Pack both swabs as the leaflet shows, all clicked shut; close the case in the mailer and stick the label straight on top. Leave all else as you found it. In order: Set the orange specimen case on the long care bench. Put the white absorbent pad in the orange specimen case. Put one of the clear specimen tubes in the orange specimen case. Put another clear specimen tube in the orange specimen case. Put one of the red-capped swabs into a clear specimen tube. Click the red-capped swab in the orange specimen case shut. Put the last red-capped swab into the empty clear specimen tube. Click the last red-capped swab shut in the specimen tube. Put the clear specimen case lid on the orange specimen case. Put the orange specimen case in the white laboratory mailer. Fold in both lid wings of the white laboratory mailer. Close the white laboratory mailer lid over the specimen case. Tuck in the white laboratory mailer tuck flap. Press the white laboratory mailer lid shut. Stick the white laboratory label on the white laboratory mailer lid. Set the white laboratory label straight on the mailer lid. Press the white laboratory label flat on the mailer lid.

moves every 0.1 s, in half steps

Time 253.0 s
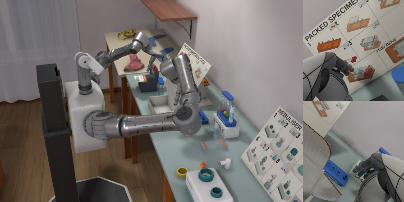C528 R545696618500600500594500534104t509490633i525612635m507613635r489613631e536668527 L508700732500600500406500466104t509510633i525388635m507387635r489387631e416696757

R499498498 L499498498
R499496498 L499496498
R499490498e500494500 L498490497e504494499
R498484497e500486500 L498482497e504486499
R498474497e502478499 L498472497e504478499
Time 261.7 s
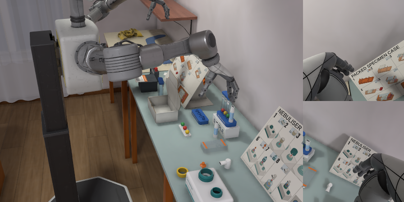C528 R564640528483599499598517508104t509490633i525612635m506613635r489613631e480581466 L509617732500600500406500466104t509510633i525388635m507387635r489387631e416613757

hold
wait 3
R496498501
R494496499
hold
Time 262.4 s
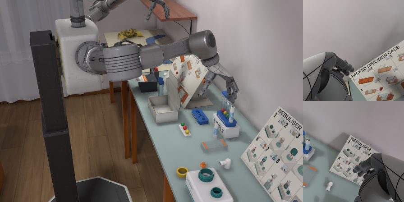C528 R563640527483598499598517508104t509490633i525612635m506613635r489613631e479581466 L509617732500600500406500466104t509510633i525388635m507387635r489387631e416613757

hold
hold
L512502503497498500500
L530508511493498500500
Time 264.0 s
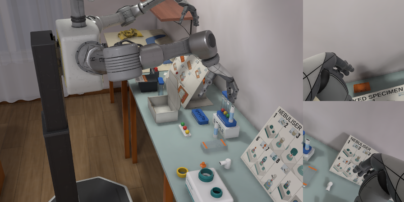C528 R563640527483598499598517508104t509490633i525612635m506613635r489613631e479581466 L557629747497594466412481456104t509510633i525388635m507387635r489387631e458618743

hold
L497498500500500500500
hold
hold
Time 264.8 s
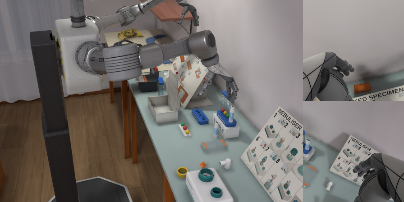C528 R563640527483598499598517508104t509490633i525612635m506613635r489613631e479581466 L557629747497594467412482456104t509510633i525388635m507387635r489387631e458618743

L494496502
hold
hold
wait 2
Li498500500m499514500r500505501
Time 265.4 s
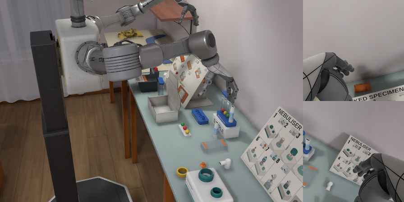C528 R563640527483598499598517508104t509490633i525612635m506613635r489613631e479581466 L557629748497594467412482456104t509510633i525388635m506388635r489387631e458618743

Li495500500m498542489r499529498
Li493500500m499560463r499563474
Li494500500m501547448r501561447
Lm502522459r505534447
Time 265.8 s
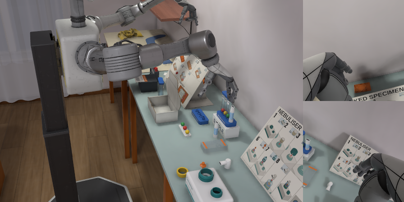C528 R563640527483598499598517508104t509490633i525612635m506613635r489613631e479581466 L557629748497594467412481456075t509510633i518388635m506451591r490455593e458618743

Lm501505480r502508470
Lr499502491
Lr500500495
hold
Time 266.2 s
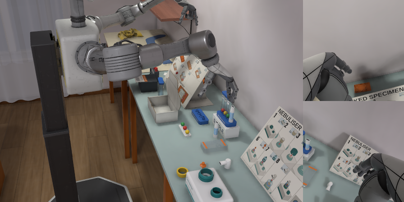C528 R563640527483598499598517508104t509490633i525612635m506613635r489613631e479581466 L557629748497594467412482456074t509510633i517388634m506453581r489457574e458618743

Lr500499497
hold
Lt500497501i499506501
L488498501502504499500t501493501i499509501
L476498505503508498500t502490501i500511501
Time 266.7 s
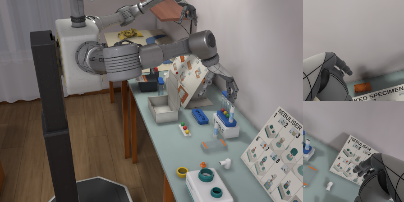C528 R563640527483598499598517508104t509490633i525612635m506613635r489613631e479581466 L556629748497595468411482458065t509505634i516396635m506453580r489456571e457618744

L457498512508516494500t502490500i500510500
L440500519511524492500t501491500i500510500
L428498523513530491500t502491500i500511500
L423500523513532491500t502490500i500511500
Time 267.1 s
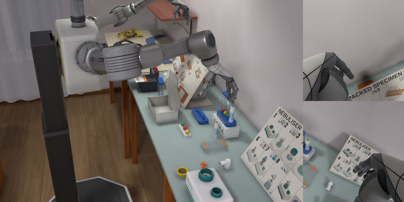C528 R563640527483598499598517508104t509490633i525612635m506613635r489613631e479581466 L544629751497597477404491473046t511493634i516409635m506453580r489456571e446621749

L420500523514532492500t502491500i500511500
L420500523514532492500t502491500i500511500
L420498523513534491500t502491500i500505500
L420498523513534491500t501491500i500504500
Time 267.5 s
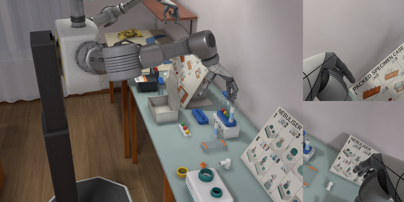C528 R563640528483598499598517508104t509490633i525612635m506613635r489613631e479581466 L528629756500599488400499495029t513482634i516420635m506453580r489456571e428622755

L420500523514532492500t500495499i501508499m500500499r500500499
L420500523514532492500t500503500i500501500m500499500r500501500
L420500523514534492500t500502500r500500501
L420500526513534491500t500501500i500499500m500500501r500500501
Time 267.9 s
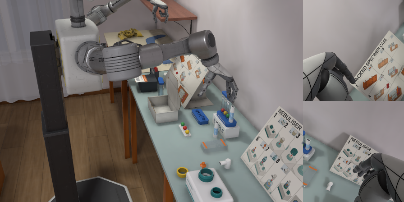C528 R563640528483598499598517508104t509490633i525612635m506613635r489613631e479581466 L512629761505600499402505519028t513481634i517421635m507453580r489457572e411622757

L419500524513532491500t501485498i501514497m500500498r500499498
L420500523514532492500t500499500i499500500m500501500r500500499
L420500523516534491500t500500501i499496501m500500501
L419500524516534491500m500500501r500500501
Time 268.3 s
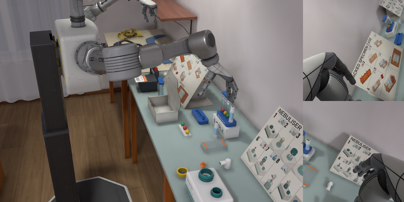C528 R563640528483598499598517508104t509490633i525612635m506613635r489613631e479581466 L498630766512599507408508539022t514476634i516424635m507453580r489457571e395622757

L419502524514532492500t500501500
L420502523514532492500
L423502523513532493500
L429500521514528495500
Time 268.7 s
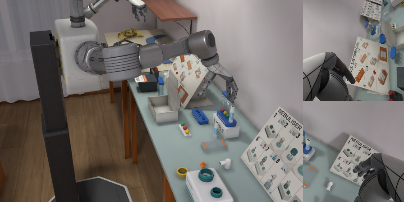C528 R563640528483598499598517508104t509490633i525612635m506613635r489613631e479581466 L482630771521597514420509559024t514477634i516421636m507453580r489456571e384627754

L444500515509522496500
L463500510506514498500
L481500504503508500500
hold
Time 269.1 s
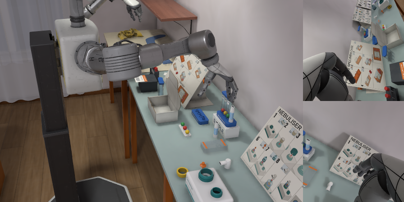C528 R563640528483598499598517508104t509490633i525612635m506613635r489613631e480581466 L474630774526595516428507569024t514477634i516421636m507453580r489456571e380630753

hold
hold
hold
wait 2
L499498496
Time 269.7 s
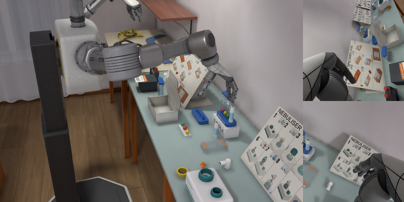C528 R563640528483598499598517508104t509490633i525612635m506613635r489613631e480581466 L474630774525595516428507569024t514477634i516421636m507453580r489456571e381630753

hold
hold
hold
B500502497
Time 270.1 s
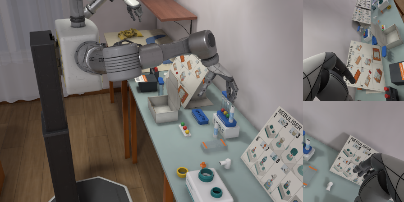C528 R563640528483598499598517508104t509490633i525612635m506613635r489613631e480581466 L475630773525595516428507569024t514477634i516421636m507453580r489456571e381630753

B499509489
B497521476
B496533463
B496544450
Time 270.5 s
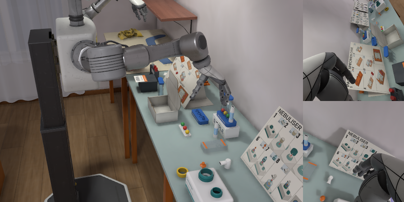C528 R552640523482598501598518500104t509490633i525612635m506613635r489613631e467581469 L484630775526595515434507574024t514477634i516421636m507453580r489456571e387630762

B496552440
B495560432
B495565426
B495567423
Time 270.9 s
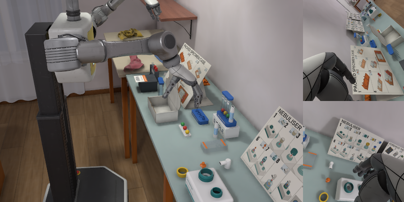C528 R525640520483598504596517480104t509490633i525612635m506613635r489613631e433581481 L509630780528595509450507586024t514477634i516421636m507453580r489456571e409630785

L498500501 B496568421
B496566424
B495561429
B495555436
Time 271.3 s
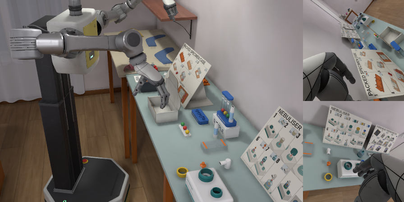C528 R496640522484598507590517460104t509490633i525612635m506613635r489613631e397582504 L536631780529596502469507595024t514477634i516421636m507453580r489456571e440629805

B496547445
B497537458
B497526470
B498513484
